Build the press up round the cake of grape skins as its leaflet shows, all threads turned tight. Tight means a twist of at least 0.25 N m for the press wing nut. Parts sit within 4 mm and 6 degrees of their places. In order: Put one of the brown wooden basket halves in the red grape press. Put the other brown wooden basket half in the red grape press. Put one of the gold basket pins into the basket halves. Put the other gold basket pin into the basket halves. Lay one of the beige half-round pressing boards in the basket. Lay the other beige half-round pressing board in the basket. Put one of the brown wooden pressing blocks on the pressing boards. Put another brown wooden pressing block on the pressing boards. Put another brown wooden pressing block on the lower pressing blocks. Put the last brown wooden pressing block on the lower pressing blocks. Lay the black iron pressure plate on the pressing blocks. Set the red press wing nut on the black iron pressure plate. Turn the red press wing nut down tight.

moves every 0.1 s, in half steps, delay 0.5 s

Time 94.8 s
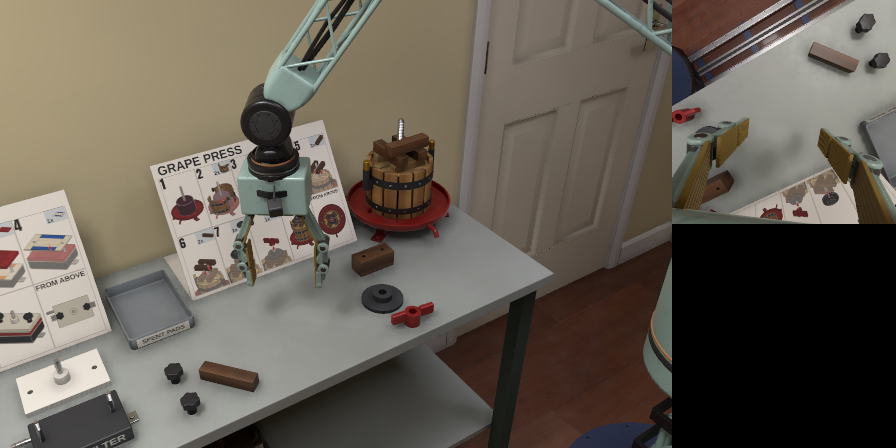C534 R468703498501600501401501511120e545533492

R453528432498512504500
R466520452498508504500
R479514471497504505500
R489504490497502505500
hold
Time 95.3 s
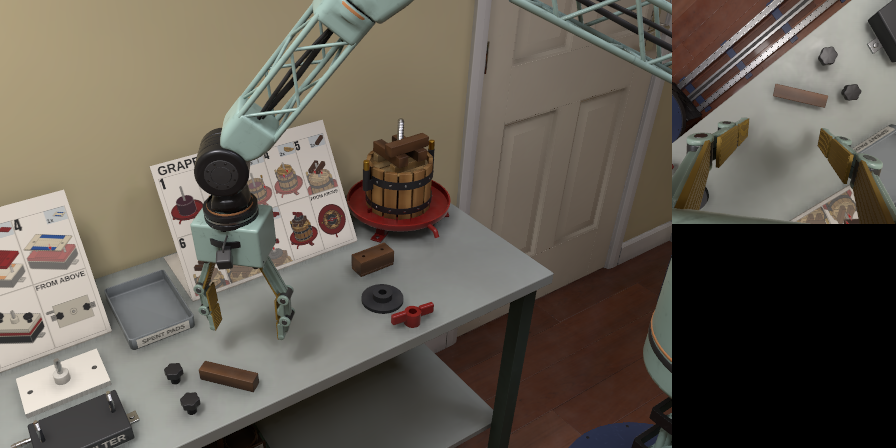C534 R452713475502600501403501526120e536549478

hold
hold
hold
hold
hold
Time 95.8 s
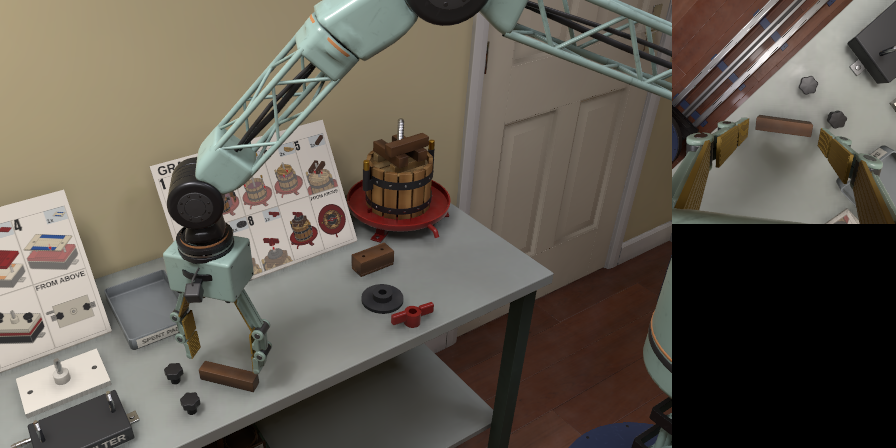C534 R445717465501600501405500532120e533554473

R499500502
hold
hold
hold
R502512501
R502526501498500499500
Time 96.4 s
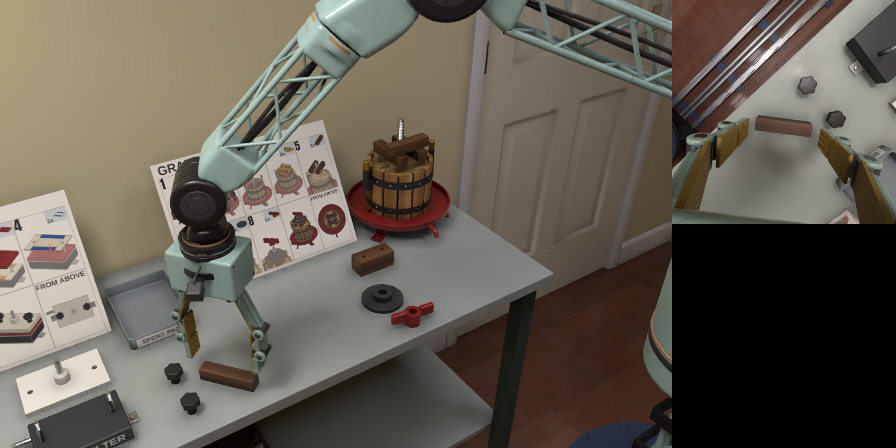C534 R445717466500600500405500532120e534554474

R502544501
R500552500
R500542500
R500528500
hold
hold
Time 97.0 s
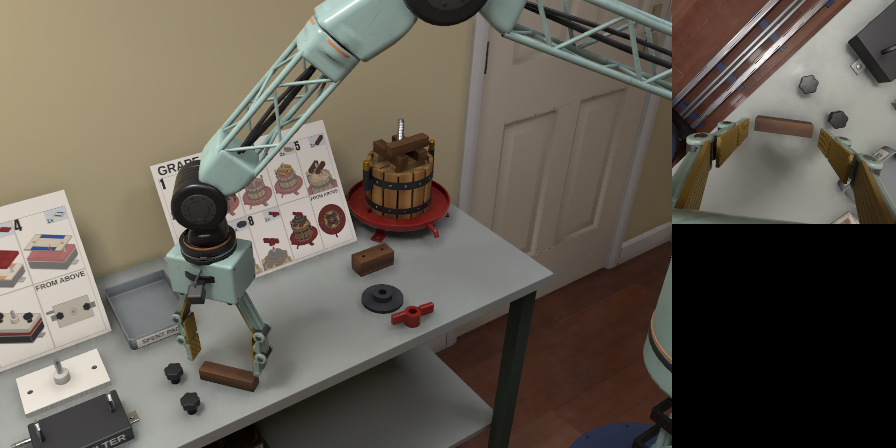C534 R445721466500600500405500532120e532558474

hold
R500500500500500500478
hold
hold
hold
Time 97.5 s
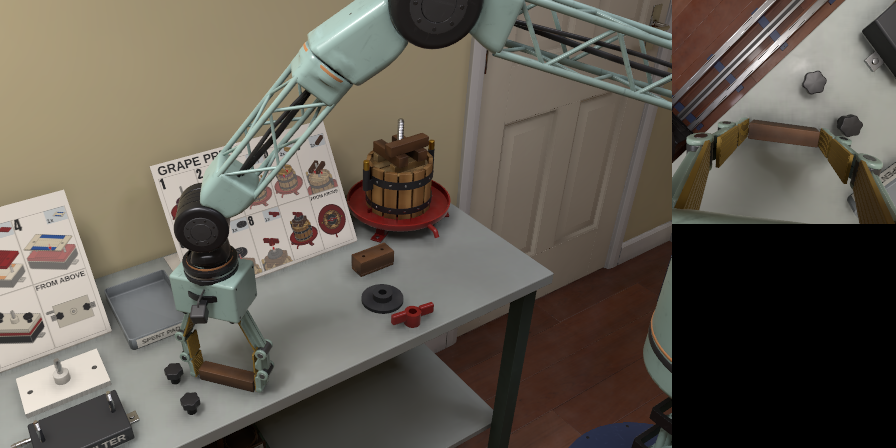C534 R445729466500600500405500532120e530562474

hold
hold
hold
hold
R500484500
